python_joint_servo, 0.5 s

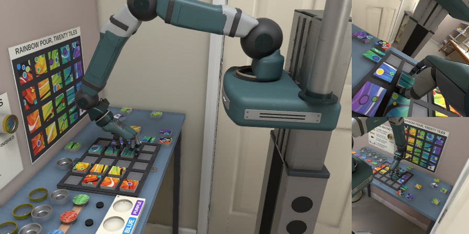R joints 1 69 84 66 -163, 463 -30 28, -4 -17 -98, -97 24 0, 26, tips 16 18 124, 15 75 125, 6 45 63. Torso joints 778. Base. Camera 227 899 593, 7 -91 -41, -100 -9 2
arm.servo_j([0.015, 1.203, 1.461, 1.146, -2.853])
arm.gripper.move(0.026)
arm.move_thumb(0.016, 0.018, 0.124)
arm.move_index(0.015, 0.075, 0.125)
arm.move_middle(0.006, 0.045, 0.063)
torso.move(0.778)
base.move(0.000, 0.000, 0.000)

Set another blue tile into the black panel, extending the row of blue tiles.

arm.servo_j([0.015, 1.198, 1.470, 1.139, -2.854])
arm.gripper.move(0.030)
arm.move_thumb(0.016, 0.016, 0.124)
arm.move_index(0.015, 0.077, 0.125)
arm.move_middle(0.006, 0.044, 0.064)
